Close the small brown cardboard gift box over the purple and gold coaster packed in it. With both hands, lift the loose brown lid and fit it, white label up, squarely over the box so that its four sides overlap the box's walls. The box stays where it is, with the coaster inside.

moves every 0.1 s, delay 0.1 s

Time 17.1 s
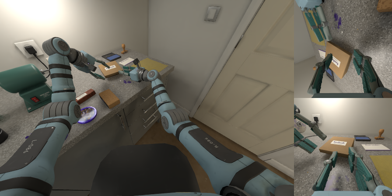C546 R459582389419517556557502582032e523583300 L435576378531577555450563440060e425571301

R492503494 L516506502493486497500
R491503495501499500500 L515507506494486498500
R492503496 L512506511495488498500
R495502497 L508504513497491499500
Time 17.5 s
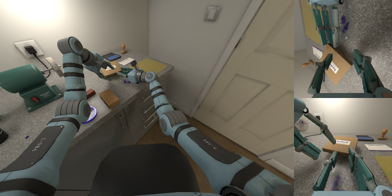C546 R456583387418517555556500583032e521584299 L441579380523582553466558426060e433569303

L504502508
hold
R499499500
hold
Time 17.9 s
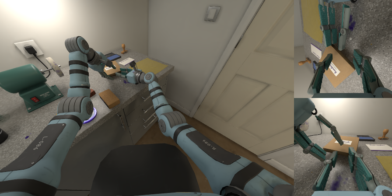C546 R455583386418517555556500583032e521584298 L442580382521582553469557424060e435568303

hold
R499500501500501500500 L499499502
R498499503 L498498503
R497499504500501500500 L497498504501499499500
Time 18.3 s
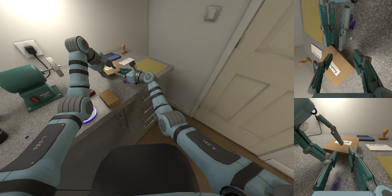C546 R454583387419517556557500582032e520583299 L441580383521582553469557424060e434567304

R497499505500502500500 L496499505
R496499505500503500500 L496499505501500500500
R496499506501503501500 L496498505502500500500
R496499506501502501500 L496497505
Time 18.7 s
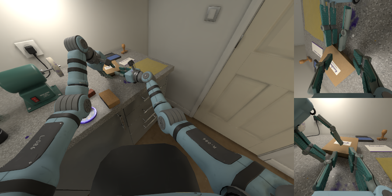C546 R452583389421516559559501580032e519580300 L440579386522581555470559425060e433565304

R496498505500502500500 L496498505501500499500
R496498505500502500500 L497498505
R496499505 L497498504502500500500
R497499504500502500500 L497498503
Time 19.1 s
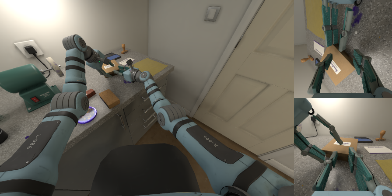C546 R451582392422515560561500579032e519575301 L438579388523580556471560426060e432563304

R498499503500502500500 L497499503501500500500
R499499502 L498499503
R499499502 L499499502501500500500
L499499501
